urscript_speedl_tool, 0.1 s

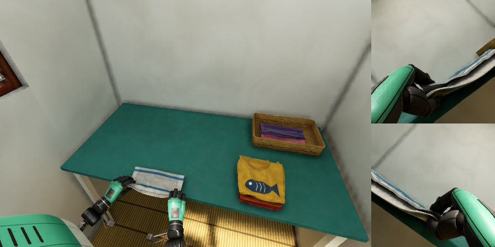R -87 835 485, 0 53 85, 0 -85 53, 4, tips 16 42 122, 21 61 126, 4 61 125, -13 55 121, -27 56 109. L -307 836 555, 50 53 69, -31 85 -43, 6, tips 16 -39 123, 21 -61 125, 4 -59 125, -13 -55 122, -28 -57 109. Base. Camera 1651, -2 62 78, 100 4 0

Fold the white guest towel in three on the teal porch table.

speedl(in_tool([0.004, 0.013, -0.015, 0.12, -0.01, -0.01]), a=5) # right
rq_move(255) # right
set_thumb([0.000, 0.000, 0.000]) # right
set_index([0.000, 0.000, 0.000]) # right
set_middle([0.000, 0.000, 0.000]) # right
set_ring([0.000, 0.000, 0.000]) # right
set_little([0.000, 0.000, 0.000]) # right
speedl(in_tool([-0.001, -0.015, -0.011, -0.13, -0.01, 0.01]), a=5) # left
rq_move(255) # left
set_thumb([0.000, 0.000, 0.000]) # left
set_index([0.000, 0.000, 0.000]) # left
set_middle([0.000, 0.000, 0.000]) # left
set_ring([0.000, 0.000, 0.000]) # left
set_little([0.000, 0.000, 0.000]) # left
set_base([0.000, 0.000, 0.00])
